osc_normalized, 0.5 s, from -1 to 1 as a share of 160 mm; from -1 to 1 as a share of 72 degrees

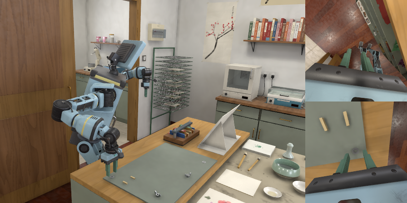R 109 -623 41, -1 0 -100, -65 -76 0, 41. L 342 307 240, 0 0 -100, 1 -100 0, 30. Base. Camera 196 -1764 742, 10 96 -26, 100 -9 4

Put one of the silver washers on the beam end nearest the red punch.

[0.007, 0.001, -0.039, 0.000, 0.000, 0.000, 0.26, 0.000, 0.000, 0.000, 0.000, 0.000, 0.000, 0.45, 0.000, 0.000, 0.000]
